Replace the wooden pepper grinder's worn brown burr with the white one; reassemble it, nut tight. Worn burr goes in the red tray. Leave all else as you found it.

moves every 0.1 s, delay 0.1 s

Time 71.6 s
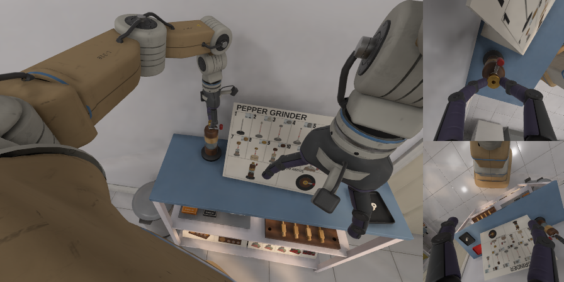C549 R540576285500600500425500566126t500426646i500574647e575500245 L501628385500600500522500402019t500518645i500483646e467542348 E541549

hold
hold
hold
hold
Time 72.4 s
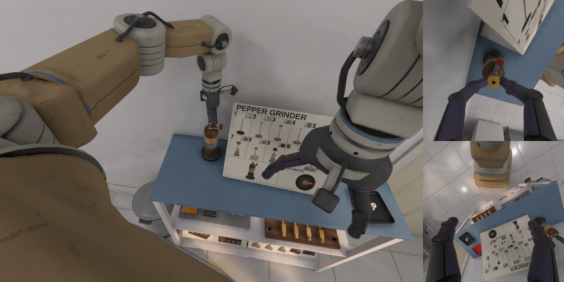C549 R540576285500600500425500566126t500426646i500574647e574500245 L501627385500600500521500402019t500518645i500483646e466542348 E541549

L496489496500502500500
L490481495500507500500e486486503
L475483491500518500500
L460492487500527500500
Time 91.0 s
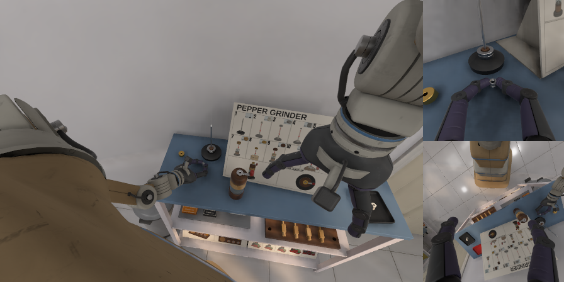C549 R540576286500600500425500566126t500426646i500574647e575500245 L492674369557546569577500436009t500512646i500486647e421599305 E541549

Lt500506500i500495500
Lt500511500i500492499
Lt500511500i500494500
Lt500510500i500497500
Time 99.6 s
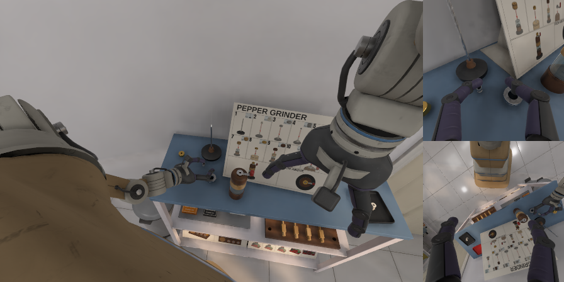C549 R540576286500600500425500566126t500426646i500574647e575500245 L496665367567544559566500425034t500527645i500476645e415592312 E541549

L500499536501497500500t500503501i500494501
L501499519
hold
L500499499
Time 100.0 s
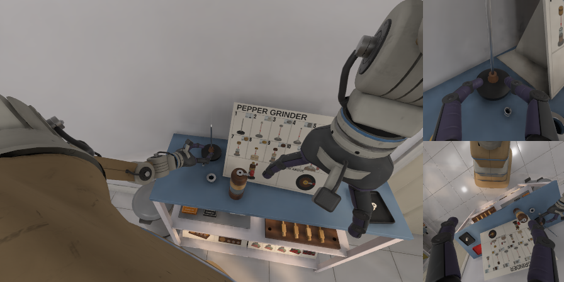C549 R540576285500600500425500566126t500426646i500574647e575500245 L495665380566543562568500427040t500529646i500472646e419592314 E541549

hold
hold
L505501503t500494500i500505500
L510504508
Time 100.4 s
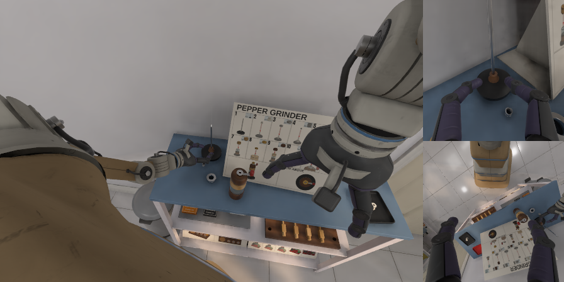C549 R540576285500600500425500566126t500426646i500574647e575500245 L496666381566544562568500427040t500528646i500472646e420593314 E541549

L512505510
L511505509t500494500i500505500
L507503505t500494500i500505500
Lt500494500
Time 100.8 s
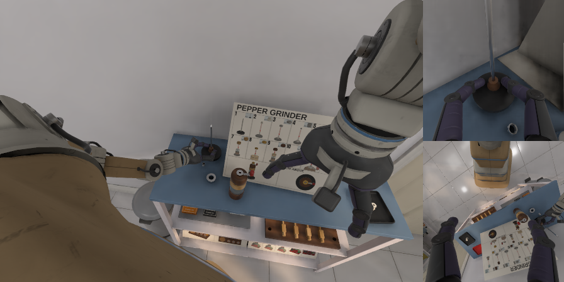C549 R540576285500600500425500566126t500426646i500574647e575500245 L500668385566543562568500427025t500520646i500478646e427596315 E541549

Lt500494500i500505500
Lt500494500i500505500
Lt500494500
Lt500500499i500505500
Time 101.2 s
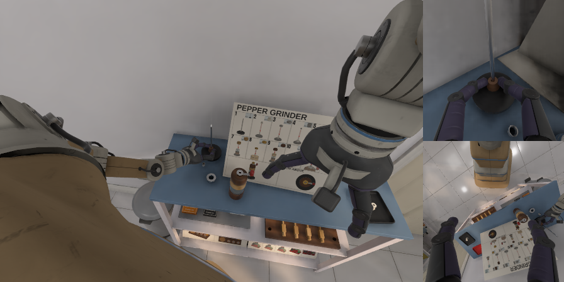C549 R540576285500600500425500566126t500426646i500574647e575500245 L500668385566544562568500427016t500515647i500483646e427596315 E541549

Lt500497498i500502499
Lt500493497i500508497
Lt500488495i500513494
Lt500487495i500515494
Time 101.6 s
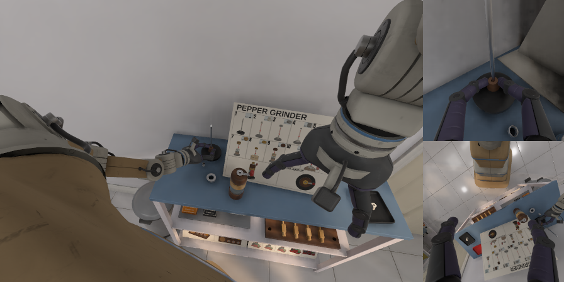C549 R540576285500600500425500566126t500426646i500574647e575500245 L500668385566544562568500427013t500514646i500484646e427596315 E541549

L499495499t500493498i500507498
L499481499t500495498i500505498
L499466499t500494498i500506498
L499453499t500492497i500508497e471474514
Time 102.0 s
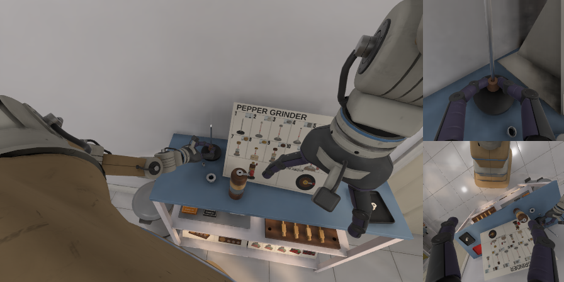C549 R540576285500600500425500566126t500426646i500574647e574500245 L500662385565544562568500427013t500514646i500484646e421592317 E541549

L500445499t500491497i500510497
L500443499t500490496i500512495
L500442499t500489496i500513495
L500444499t500488495i500514494
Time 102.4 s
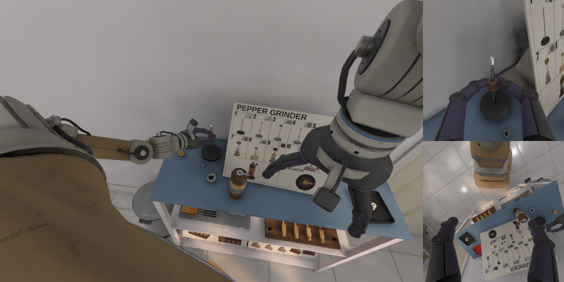C549 R540576285500600500425500566126t500426646i500574647e575500245 L500640385565544562569500427012t500513646i500485646e410579323 E541549

L500448498
L499459492
L498470483
L496480467e488482500
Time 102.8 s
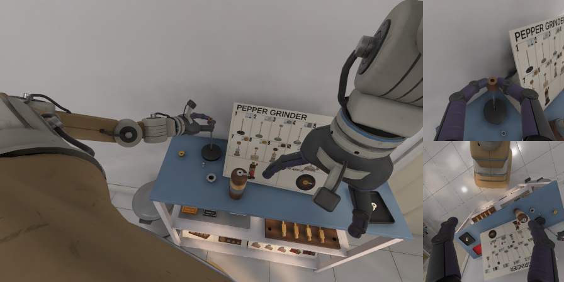C549 R540576285500600500425500566126t500426646i500574647e575500245 L500623382565544562569500427012t500512646i500484646e404568326 E541549

L495483454
L494487449
L493489451
L495493465
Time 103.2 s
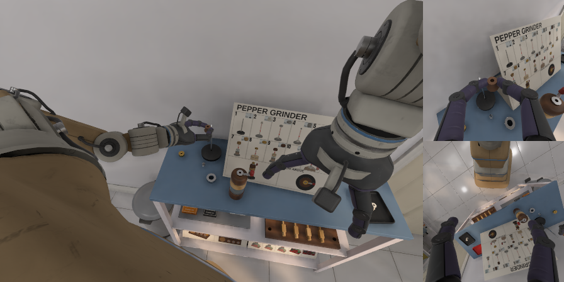C549 R540576285500600500425500566126t500426646i500574647e575500245 L497618365565544561568500427012t500512646i500484646e400564324 E541549

L498496481
L500498492t500492497i500513495
Lt500495498i500508497
Lt500496499i500507498
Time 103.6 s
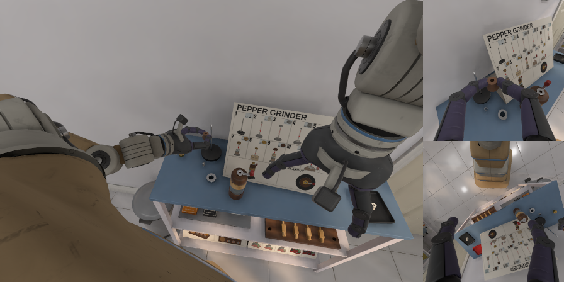C549 R540576286500600500425500566126t500426646i500574647e575500245 L496617358566544562568500427012t500513646i500484646e398566321 E541549

hold
hold
Lt500495498
L500498498
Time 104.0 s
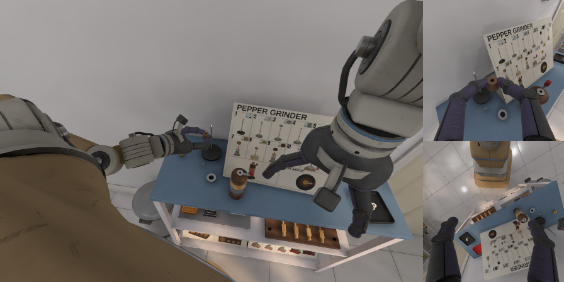C549 R540576285500600500425500566126t500426646i500574647e575500245 L496617358566544562568500427013t500513646i500484646e398566321 E541549

L500498497
hold
hold
hold
B501499500
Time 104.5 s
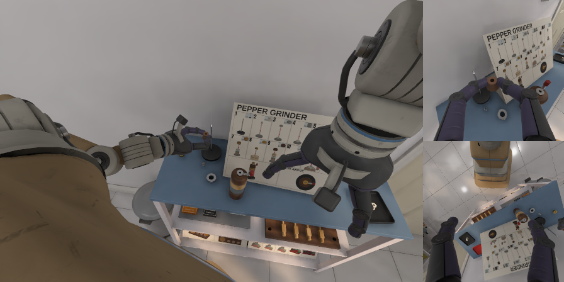C549 R540576285500600500425500566126t500426646i500574647e575500245 L496617358566544562568500427013t500513646i500484647e398566321 E541549

B504494500
B507488500
B511482500
B516476500
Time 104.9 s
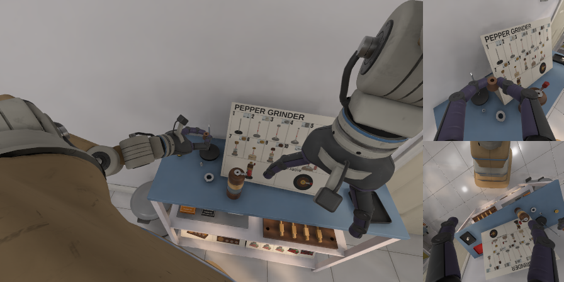C549 R541576285500600500425500566126t500426646i500574647e576500245 L497617357566544562568500427013t500513646i500484647e399567321 E541549

B520470500
B523464500
B526459500
B530454500
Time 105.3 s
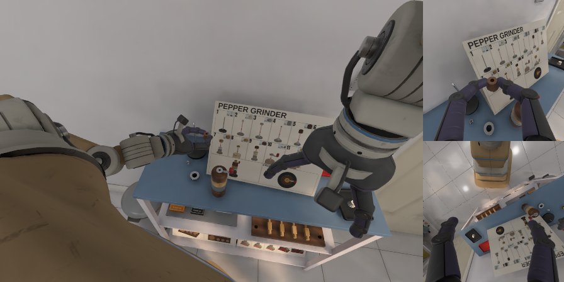C549 R541576285500600500425500566126t500426646i500574647e576500245 L497617358566544562568500427013t500513646i500484647e399567320 E541549

B532450500
B535446500
B537443500
B537441500
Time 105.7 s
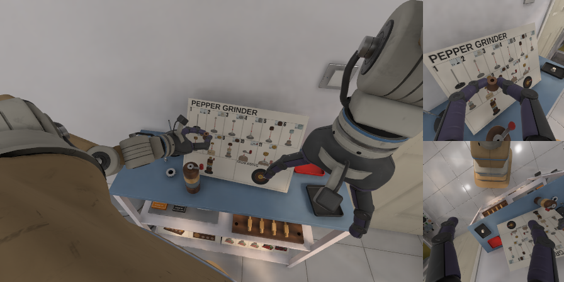C549 R541576285500600500425500566126t500426646i500574647e572500246 L497617358566544562568500427013t500513646i500484647e395567321 E541549

B539438500
B540438500
B541437500
B539439500
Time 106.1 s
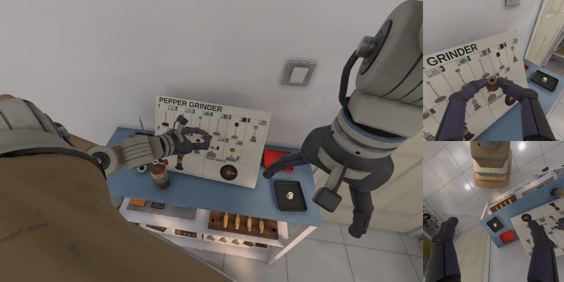C549 R540576286500600500425500566126t500426646i500574647e575500245 L496617358566544562568500427013t500513646i500484647e398566321 E541549

B540437500
B539440500
B538441500
B536444500
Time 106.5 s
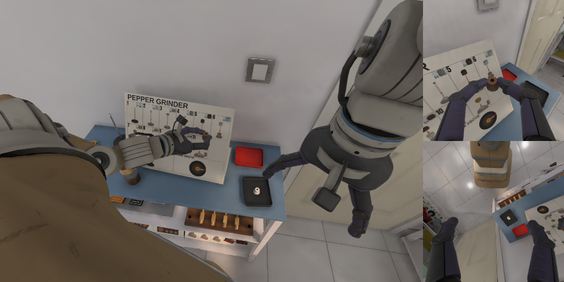C549 R540576286500600500425500566126t500426646i500574647e574500245 L496617358566544562568500427013t500513646i500484647e398566321 E541549

B533448500
B531452500
B527457500
B524462500
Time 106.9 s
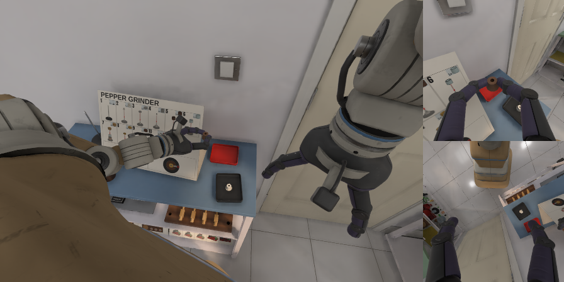C549 R540576286500600500425500566126t500426646i500574647e571500246 L496617358566544562568500427013t500513646i500484647e395566321 E541549

B521468500
B518473500
B513479500
B509485500
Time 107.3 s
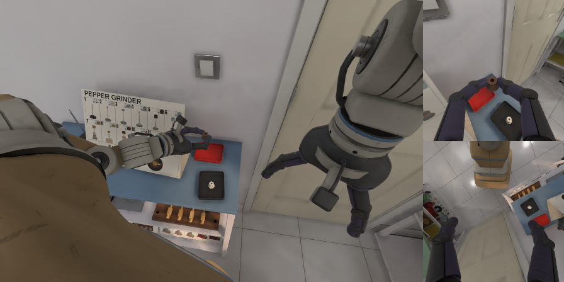C549 R540576286500600500425500566126t500426646i500574647e574500245 L496617358565544562568500427013t500513646i500484647e397566321 E541549

B505492500
Lt500496499i500509497
hold
hold
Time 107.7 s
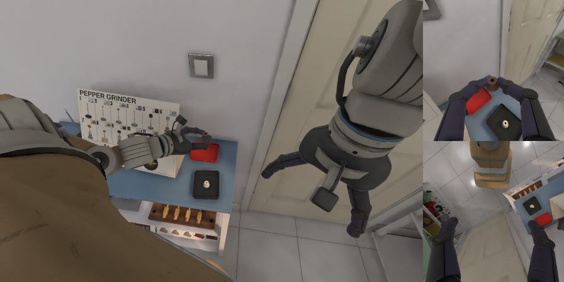C549 R540576286500600500425500566126t500426646i500574647e574500245 L496617358566544562568500427013t500513646i500484646e398566321 E541549

hold
hold
L501503502500498500500
L500510507500494500500
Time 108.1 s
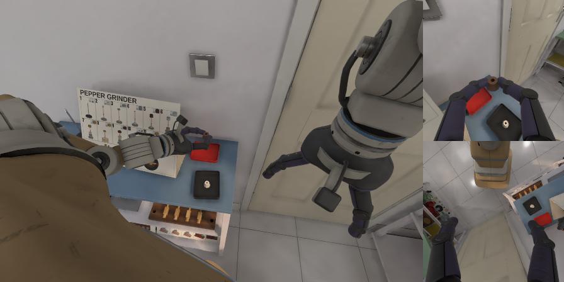C549 R540576285500600500425500566126t500426646i500574647e575500245 L496618358565544562569500428013t500514647i500484646e398567320 E541549

L499524514500490500500
L499539520500488500500
L499547523500487500500t500494498
L499549524500487500500t500493497i500510496
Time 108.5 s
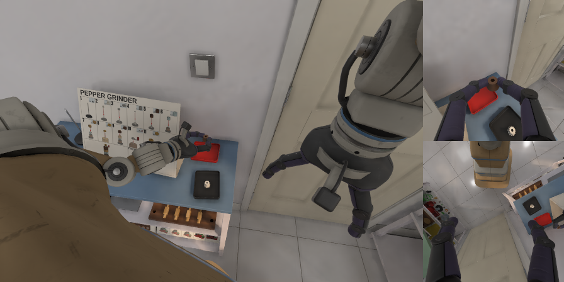C549 R540576286500600500425500566126t500426646i500574647e575500245 L496633367554544572580500440013t500513647i500484646e405582314 E541549

L499547524500487500500t500492497i500512495
L499548525500486501500t500491496i500513494e537533489
L499546525500484501500t500491496i500515494
L500540523500483500500t500489495i500516493
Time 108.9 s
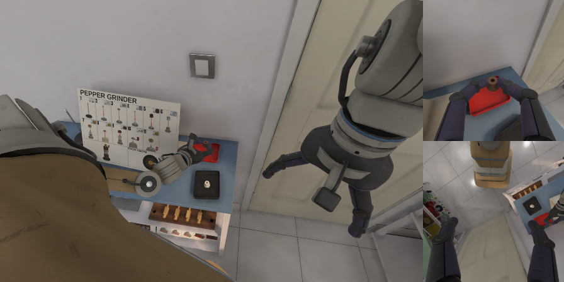C549 R540576286500600500425500566126t500426646i500574647e575500245 L495653378539543581590500457012t500513646i500485646e420597308 E541549

L501531518500481500500
L501520511500481500500t500490496
L501516504500483501500
L501514500500486501500
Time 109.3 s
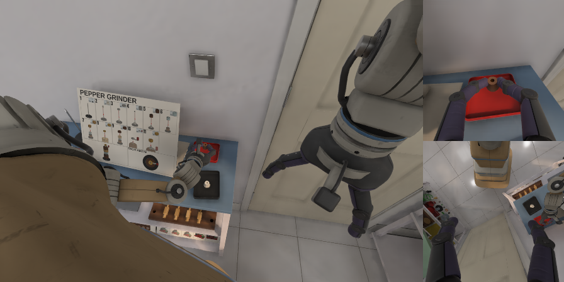C549 R540576285500600500425500566126t500426646i500574647e575500245 L495663384520543588598500478012t500513646i500485646e435604304 E541549

L500508499
L500501499500497500500
Lt500492497i500514495
L500498499500499500500t500495498i500509496
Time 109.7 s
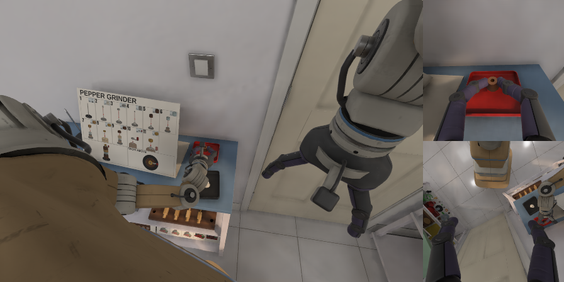C549 R540576286500600500425500566126t500426646i500574647e574500245 L495667384511543589599500487012t500513646i500485646e445606301 E541549

R500499498 Lt500496498i500507497
hold
hold
hold
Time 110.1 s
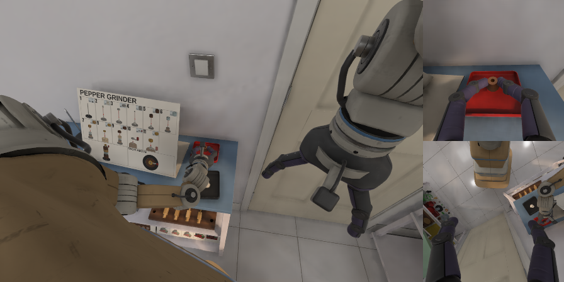C549 R540576286500600500425500566126t500426646i500574647e574500245 L495667385511543589599500488013t500513646i500484646e446606301 E541549

L500506498
L500513498
L500512498
L500507498
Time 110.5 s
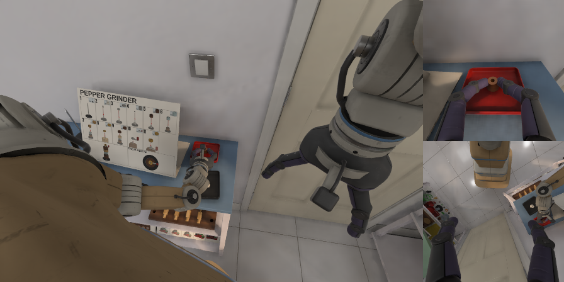C549 R540576286500600500425500566126t500426646i500574647e574500245 L495671384511543590599500488013t500513646i500484646e450607300 E541549

L500503498
L500500499
hold
hold
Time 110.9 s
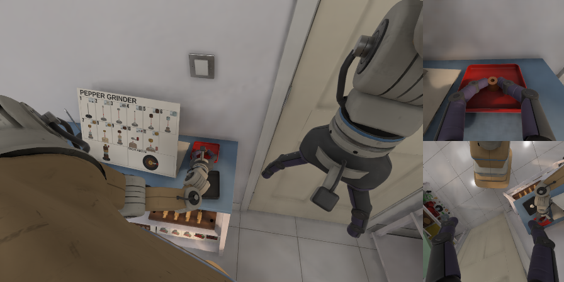C549 R540576286500600500425500566126t500426646i500574647e574500245 L495673384511543589599500488013t500513646i500484646e451607300 E541549

hold
hold
L500498500
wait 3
Lt500498500i500504499
Lt500499500i500501500
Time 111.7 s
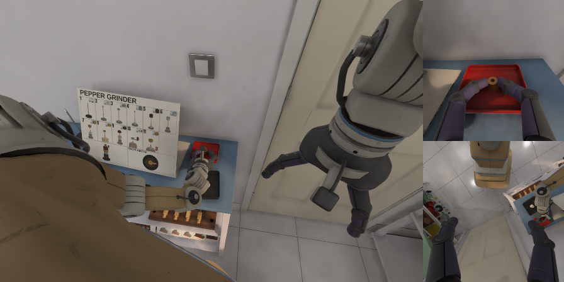C549 R540576286500600500425500566126t500426646i500574647e574500245 L495673385511543589599500488013t500513646i500484646e451607300 E541549

Lt500502500i500498500
Lt500504500i500496500
Lt500510500i500492500
Lt500510499
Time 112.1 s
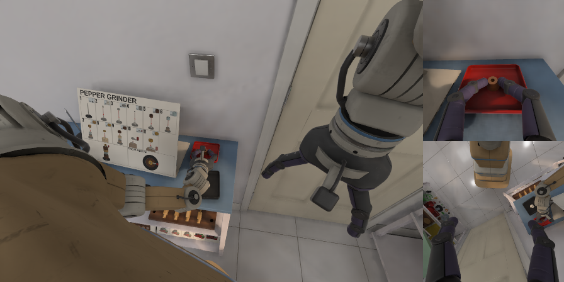C549 R540576286500600500425500566126t500426646i500574647e574500245 L495673385511543589599500488018t500516646i500482646e451607300 E541549

Lt500506499i500497500
Lt500501500
Li500501500
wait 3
L497491484500501500500t500506500i500494501e483500498
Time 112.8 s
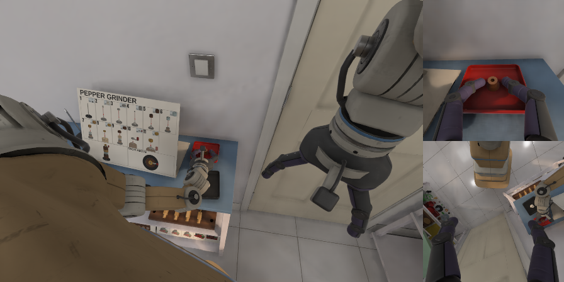C549 R540576286500600500425500566126t500426646i500574647e574500245 L495673385511543589599500488030t500523646i500477646e451607300 E541549

L495484469500503500500
L491481455500506500500i500495500
L490480448501509500500
L490482444501510500500
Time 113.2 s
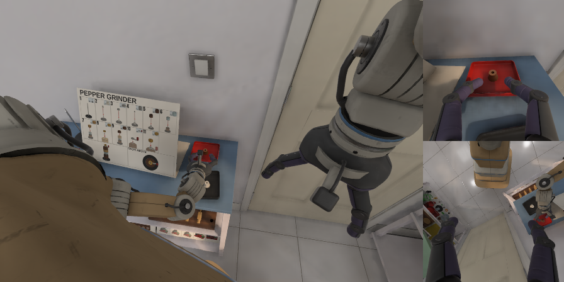C549 R540576285500600500425500566126t500426646i500574647e574500245 L492667371516544588598500482040t500529646i500472647e434607295 E541549

L491487442501511500500e466494483
L495496442501513500500e473494484
L499504446502515500500e481495484
L505512461502515500500e491498491
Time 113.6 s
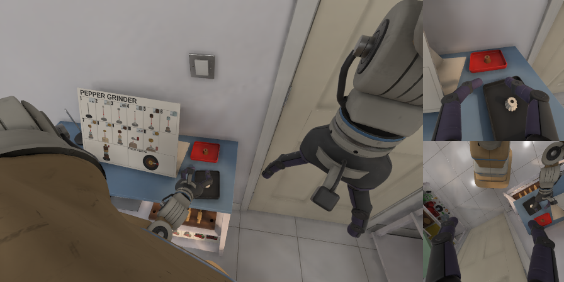C549 R540576286500600500425500566126t500426646i500574647e574500246 L490664348531544584594500465041t500529646i500472646e423604288 E541549

L509517476501514499500
L507512489
L503503496500503500500
hold
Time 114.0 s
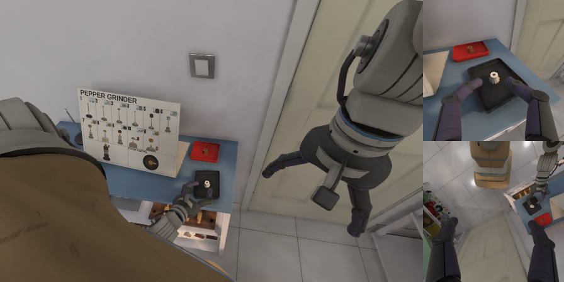C549 R540576286500600500425500566126t500426646i500574647e574500246 L493669339544543579588500452041t500529646i500472646e422604287 E541549

hold
L503502505t500494500i500505500
L506505510
L508506513
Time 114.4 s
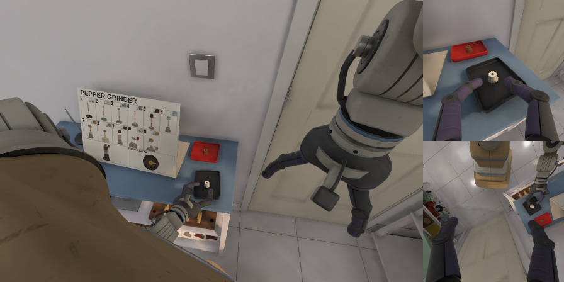C549 R540576286500600500425500566126t500426646i500574647e575500246 L494670341544543579587500451037t500527646i500473646e424605288 E541549

L507505512t500494500i500505500
L505503507t500494500i500504500
Lt500494500i500504500
Lt500494500i500505500
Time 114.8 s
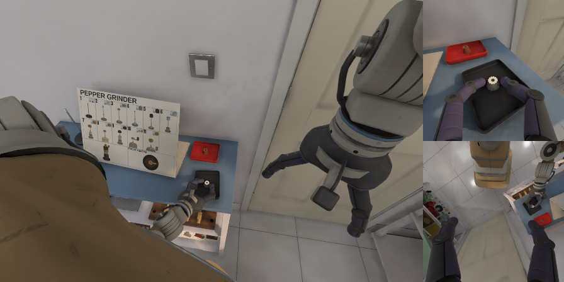C549 R540576286500600500425500566126t500426646i500574647e574500245 L496672345544543579587500451024t500519646i500479646e426606289 E541549

Lt500494500
Lt500494500i500504500
Lt500494500i500505500
Lt500498499i500503499
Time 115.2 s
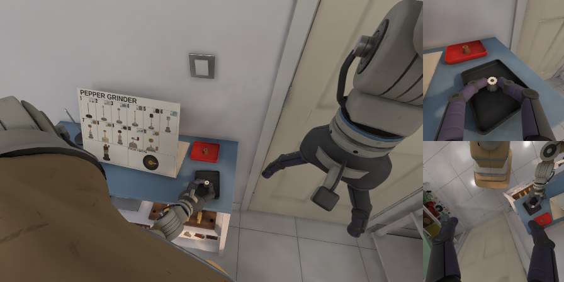C549 R540576286500600500425500566126t500426646i500574647e574500246 L496672345544543579587500451015t500514646i500482647e426605289 E541549

Lt500495497i500510496
Lt500491495i500516493
Lt500489495i500516493
L500496499
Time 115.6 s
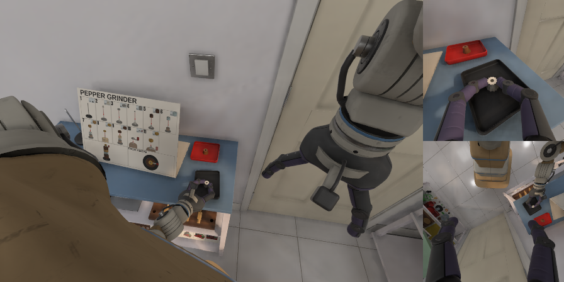C549 R540576286500600500425500566126t500426646i500574647e574500245 L496672345544543579587500451012t500512646i500484646e426605289 E541549

L500483502500503500500
L499467506500506500500
L500456510501507500500e471479530
L500449514501508500500
